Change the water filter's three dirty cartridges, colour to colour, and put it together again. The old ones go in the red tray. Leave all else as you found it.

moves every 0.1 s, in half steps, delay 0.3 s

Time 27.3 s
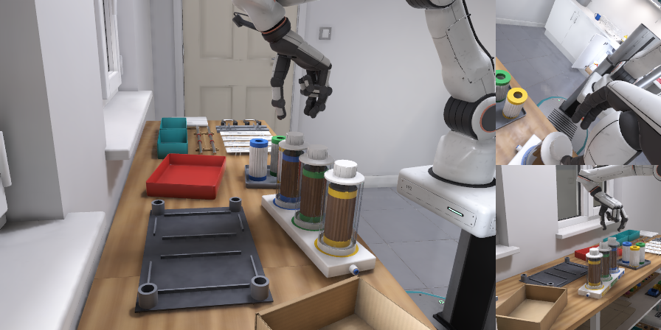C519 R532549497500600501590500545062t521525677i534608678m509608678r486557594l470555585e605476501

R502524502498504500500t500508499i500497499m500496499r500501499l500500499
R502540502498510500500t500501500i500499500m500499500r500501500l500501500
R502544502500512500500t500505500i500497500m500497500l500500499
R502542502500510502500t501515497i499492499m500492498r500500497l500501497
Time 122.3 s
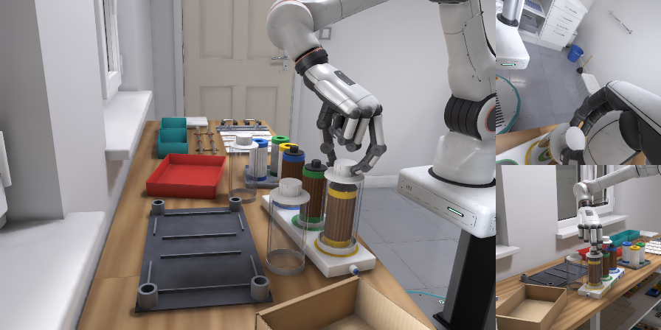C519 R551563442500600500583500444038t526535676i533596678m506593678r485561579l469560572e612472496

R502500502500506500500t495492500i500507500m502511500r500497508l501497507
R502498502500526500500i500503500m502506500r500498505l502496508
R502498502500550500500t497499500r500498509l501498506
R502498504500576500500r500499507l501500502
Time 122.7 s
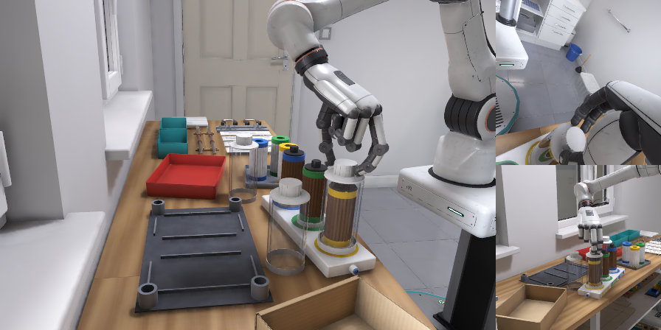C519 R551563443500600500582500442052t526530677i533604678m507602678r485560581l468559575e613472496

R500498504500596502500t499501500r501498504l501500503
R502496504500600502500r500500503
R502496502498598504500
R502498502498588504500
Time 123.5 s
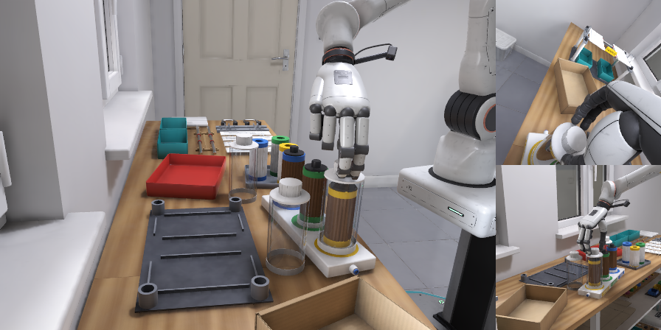C519 R551563443502600501483501401056t522528677i533605678m509605678r486557594l470556584e639463508

R500498502500542504500
R500498502500540502500
R502498500500538502500
R502498502502538502500
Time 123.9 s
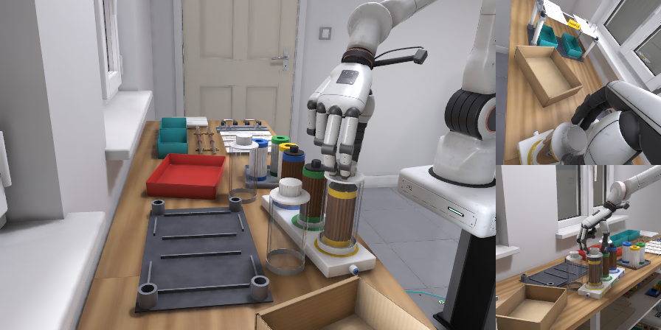C519 R551563443501600500444501417056t522528677i533605678m509605678r486557594l470556584e652462512

R500498502502538502500
R500498500502536502500
R500498500500536502500
R500498502500536502500
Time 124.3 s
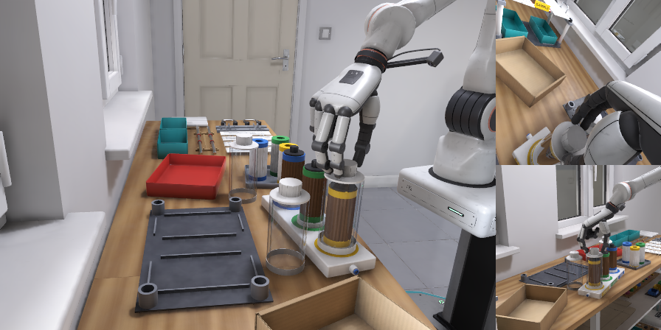C519 R551563443501600500422501437056t522528677i533605678m509605678r486557594l470556584e657462515

R500500502502536502500
R500500502502540502500
R500498500502546500500
R500498500502550500500
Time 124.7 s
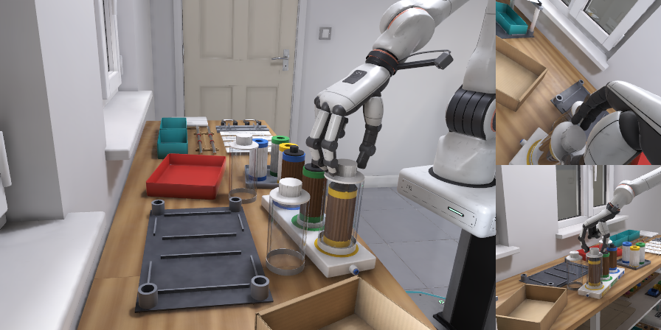C519 R551563443501600499408500461056t522528677i533605678m509605678r486557594l470556584e658462517

R498498500502552502500
R498498502502560502500
R500500502502578500500
R500500500502594500500
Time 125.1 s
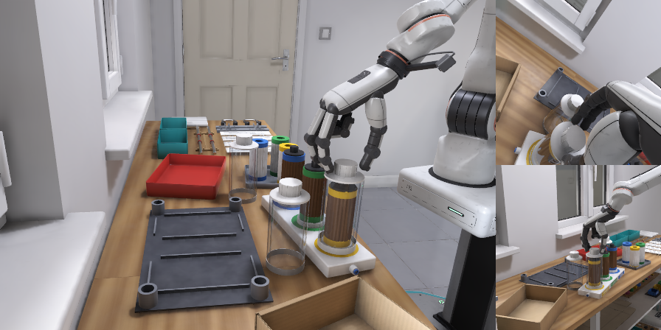C519 R551563443500600499400500495056t522528677i533605678m509605678r486557594l470556584e656462516

R500500500502602498500
R502500500502604498500
R502502500504604498500
R502502500504606496500
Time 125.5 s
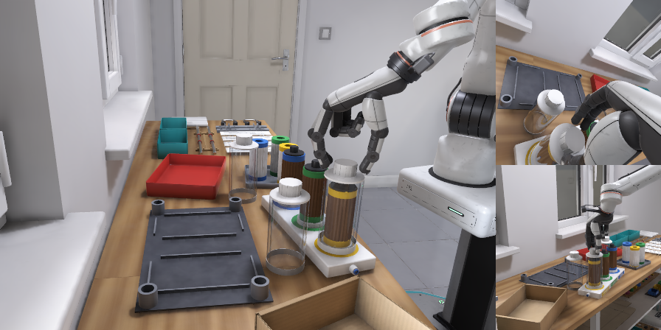C519 R551563443499600499416500553056t522528677i533605678m509605678r486557594l470556584e647462507

R502504500502604496500
R502502500500604496500
R502502502500604496500
R500502502500598496500
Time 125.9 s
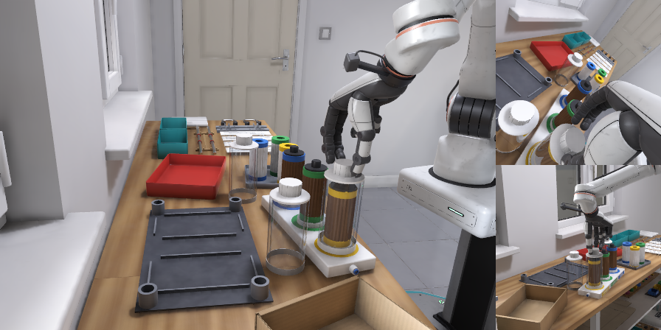C519 R551562443499600500479500598056t522528677i533605678m509605678r486557594l470556584e631467488

R500502500498584498500
R502500500498562498500
R504498502498532496500
hold
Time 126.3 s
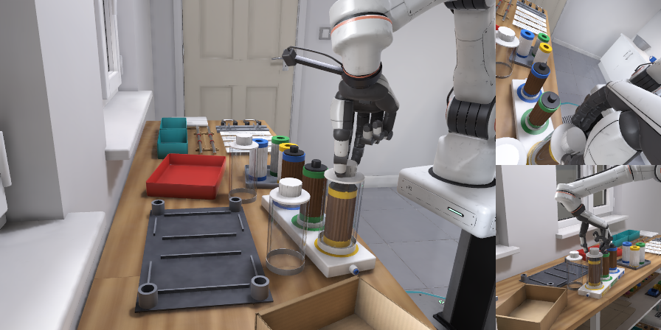C519 R550563443499600501551500586056t522528677i533605678m509605678r486557594l470556584e615476479

hold
hold
hold
R500500504500498500500t500504500i500495500m500496500
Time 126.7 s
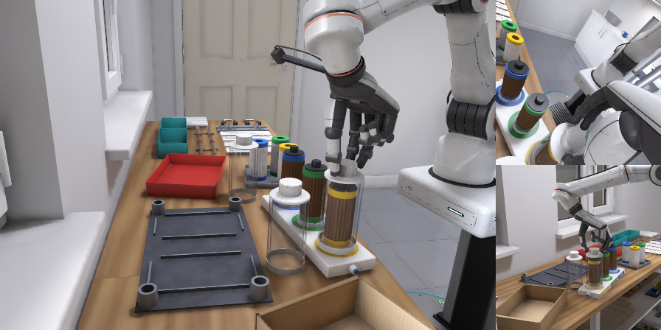C519 R551563442500600500568500573056t522528677i533605678m509605678r486557594l470556584e611479479

R500500504t500510500i500490500m500490500
R500500502500498500500t500512500i500488500m500488500
Rt500511500i500495500m500489500
R502498504500498500500t500497500m500499500
R502498504500494500500t501515496i499491498m500493497r500500498l500500499
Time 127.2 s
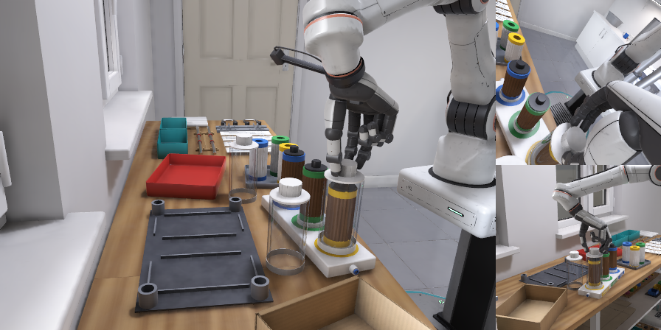C519 R551563443500600500567500574042t522534677i533598678m509598678r486557594l470556584e610479479

R502500502500472500500t503534489i498482495m499485493r500500496l500500496
R500498502498448502500t505548481i497476492m499478490r500500496l501501496
R502498504498426502500r500500496l501501496
R502496504500410500500t504547482i497475492m500477491r500500496l501501497
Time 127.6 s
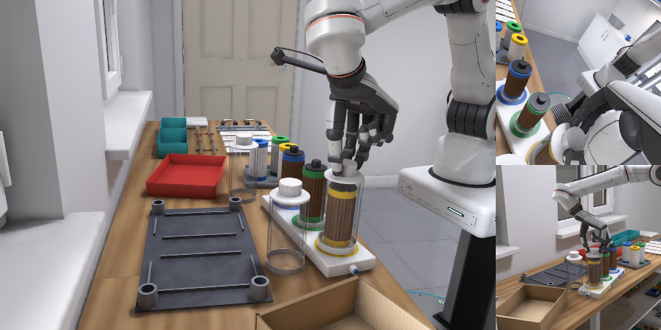C519 R550563443501600500563499577036t522537676i533594678m509594678r486557593l469556583e611479479

R500496504502404500500t504547481m500478491r500501496l501501497
R500498504500402502500r500501496l500501497
R501498506500404502500t503544484i497478493m499480492r500501496l500501497
R501498506500406500500t503540485i497480493m499481492r500501496l500501497
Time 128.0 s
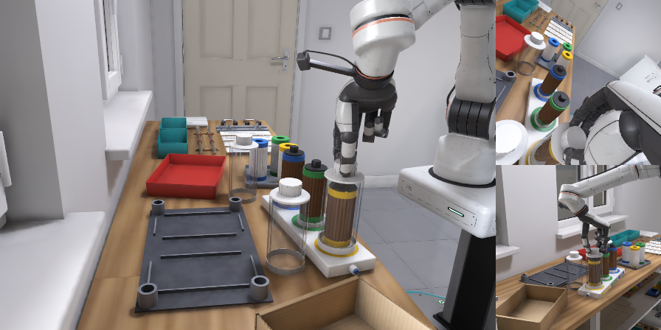C519 R551563442501600500509500600034t522538676i534593678m509593677r486557587l470557578e620473481

R501498506500404500500t503538486i497481494m499483493r500501496l500501497
R501498506498404502500t502535488i497483495m499485494r500501497
R501498506498404502500t502534489i497484495r499502498
R501500506498406500500t502533489l500500499
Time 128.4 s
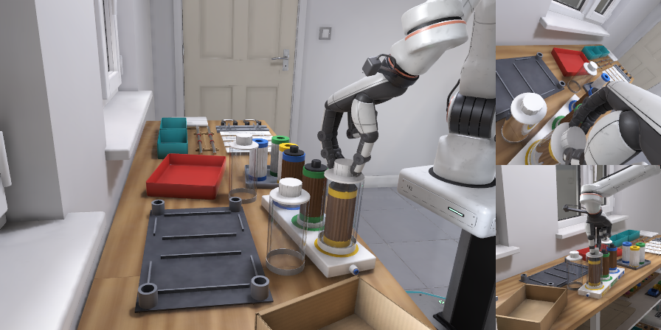C519 R551563442501600500441501580034t522538676i534592678m509593677r486558582l469559574e634465492

R501500506498416500500i498484495m500486495r499502499
R501500506498426502500t501535489i498483495
R501500506498436500500t502539487i498480494m500483494
R501500506498448500500t502541486m500482493
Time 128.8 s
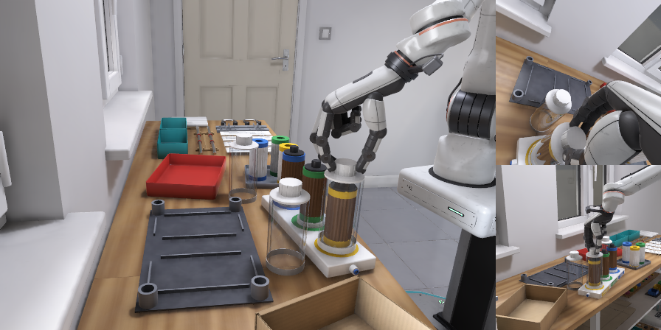C519 R551563442501600501402501522034t523538676i533593678m508593677r486560580l469559572e648462509

R501502506498458500500t501539486
R500502504498462498500t501538487i497481494m499483493
R500502504498464498500t501536487
R500502504498464498500t501536488i497482495m499484494
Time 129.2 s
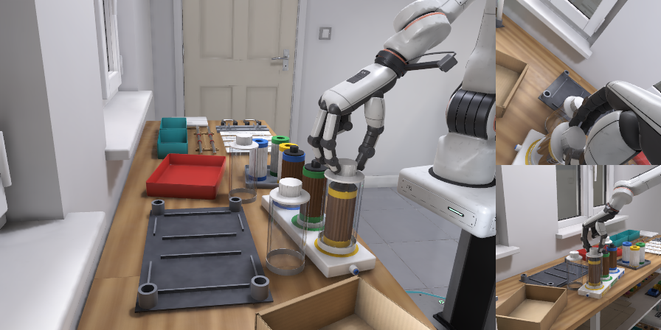C519 R551563442500600501403500476034t523538676i535593678m509593677r485561579l468559572e656462516

R500502504498464498500
R500502504498464498500
R500502504500464498500t501535488
R500502504500466498500
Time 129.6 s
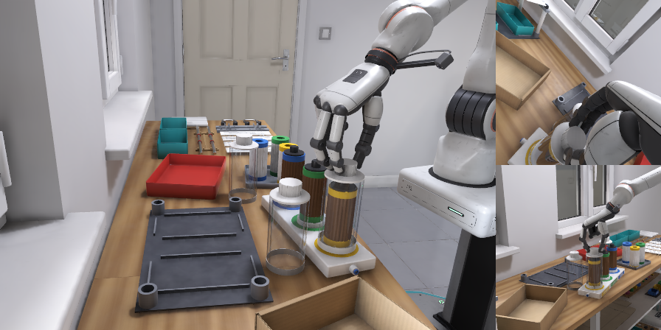C519 R551563443500600501413500450034t522538676i534593678m509593677r485561579l468559572e658462516

R500502504498464496500
R500500504498460496500
R500500502500456498500t501534489m500485494
R500500502500452498500
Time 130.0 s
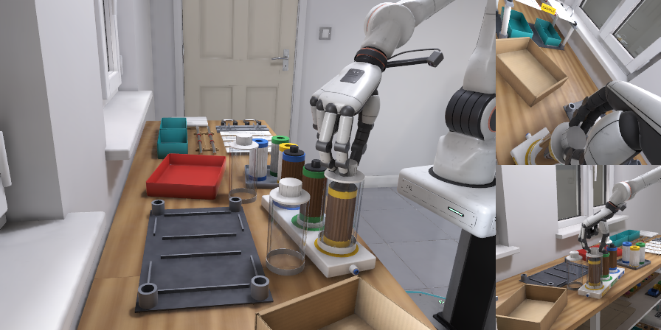C519 R551563443499600501430500429034t523538676i534593678m509593678r485561579l468559572e657462515

R500500502498450496500
R500500502498442496500
R500498502500430496500
R500498502500420496500
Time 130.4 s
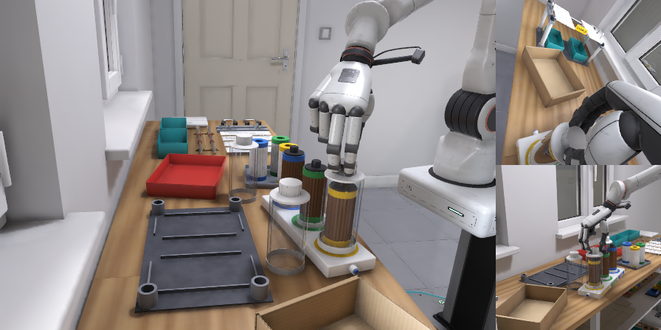C519 R550563443499600501458500409034t522538676i535593678m509594678r485561579l468559572e651462512

R500498502500412496500
R500498502500406496500
R500498502502404496500
R500498502502410496500
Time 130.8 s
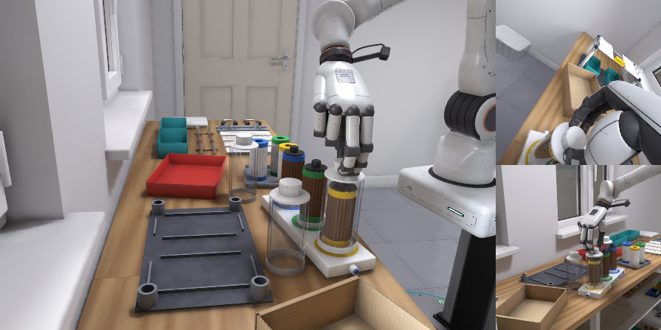C519 R550563443498600500512500401034t522538676i535593678m509594678r485561579l468559572e637463507

R500498502502424496500
R500498502502446496500
R500498502502474498500
hold
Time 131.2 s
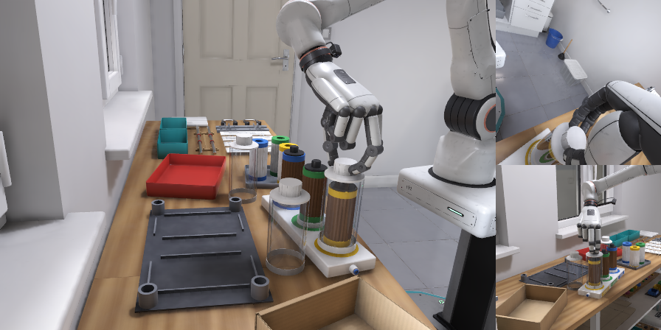C519 R550563443498600499572501431034t522538676i535593678m509594678r485561579l468559572e618469500

hold
R500496502502502498500t502527492i497486496m499488496
Rt501510498i499495499m500495499
R500496502500504500500t500499500i500501500m501500500
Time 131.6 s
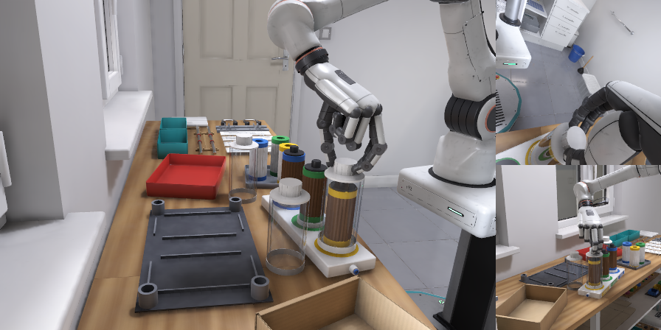C519 R550563443499600499584500445034t521538676i535593678m509594678r485561579l468559572e613472496

Rt500499500m500501500
R500496502t500499500i500501500m500501500
R500496502500506500500t500498500i500502500m500502500
R502498502500530500500t500495499i500505499m500504499r500499501l500499501
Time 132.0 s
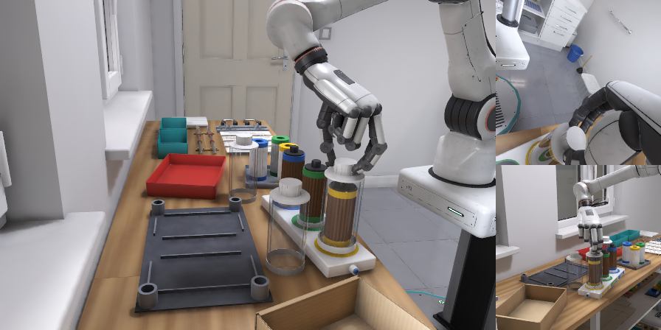C519 R550563443500600500582500443038t521536677i535595679m510595678r485561579l468559572e612472496

R502498502500558500500t500491500i499511499m500511499r500498506l501498505
R502498502500582502500t500493500m500508500r500498505l501498504
R502498504500596502500t500497500i499505500m500504500r500498509l501498507
R504496504498600502500i500500501l501499505
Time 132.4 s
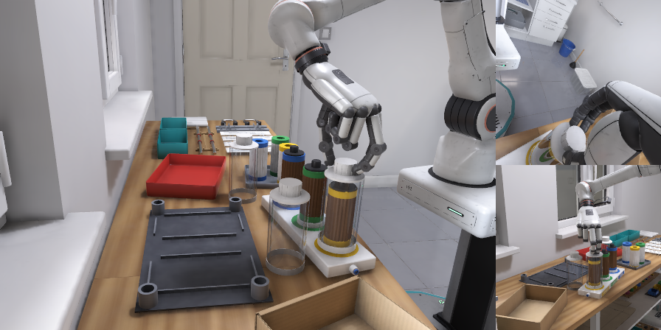C519 R550563443500600500573500431045t521532676i535599678m509599678r485560580l468559573e614471497

R502496502498598502500i500499500r500499506l501500504
R504498502498586504500i500499500l501500502
R504498502498574504500r500500503l501500502
R502498502498568504500l500500502
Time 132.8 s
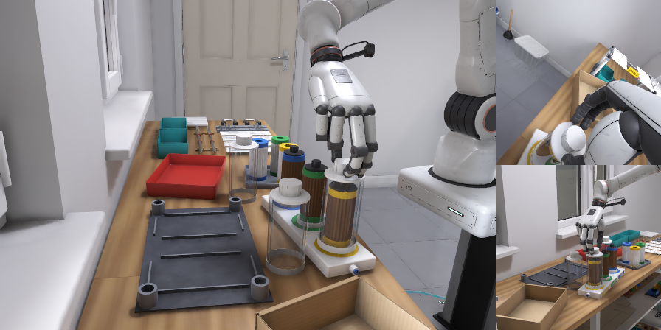C519 R550563443502600501511501401057t521528676i534606678m509606678r486557590l469556581e630464505

R500498502500560504500l500500502
R502498500500548504500l501499502
R502498500500542502500
R502500502500540502500
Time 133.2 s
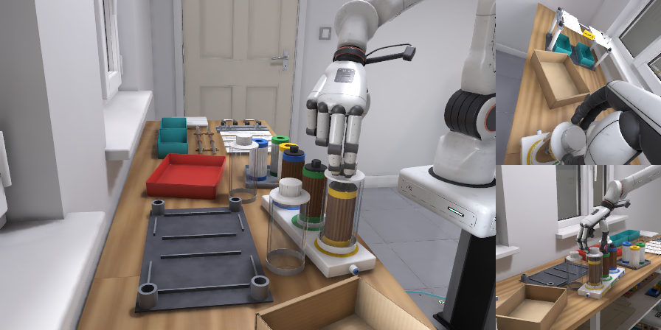C519 R550563443501600500457501410057t521528676i534605678m509606678r486557593l469556583e647462510

R502500502500540502500
R502500502502538502500
R500498502502538502500
R500498502502536502500
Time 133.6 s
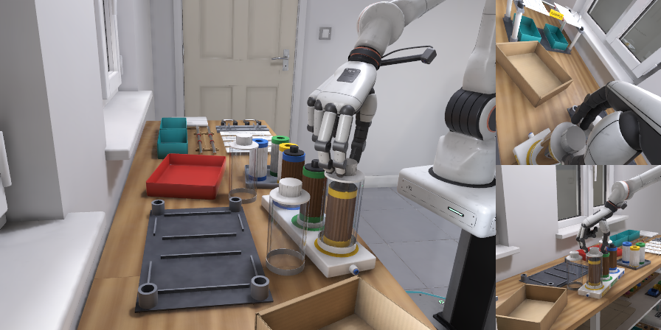C519 R550563443501600500430501428057t521528676i534605678m509606678r486557594l470555585e655462514

R500498500500536502500
R502498500500536502500
R502500502502538500500
R500500502502542500500
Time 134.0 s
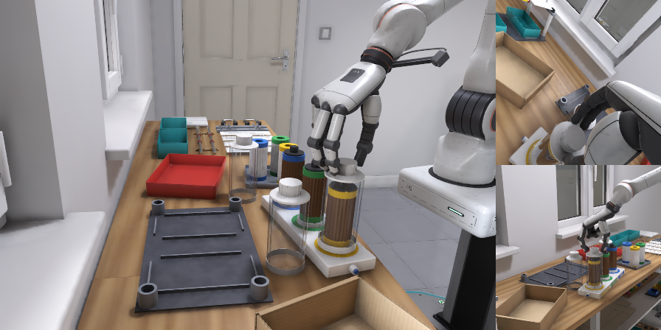C519 R550562443501600500413500450056t521528676i534605678m509606678r486557594l470555585e658462516

R498500502502548500500
R498498502502550502500
R500498500502552502500
R500500500502568500500
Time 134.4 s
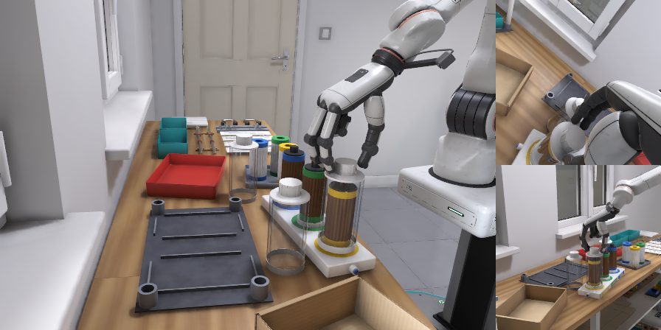C519 R551562443501600499402501479056t521528676i534605678m509606678r486557594l470555585e657462517

R500500500502586500500
R500500500504598500500
R502500500504604498500
R502502500502604498500
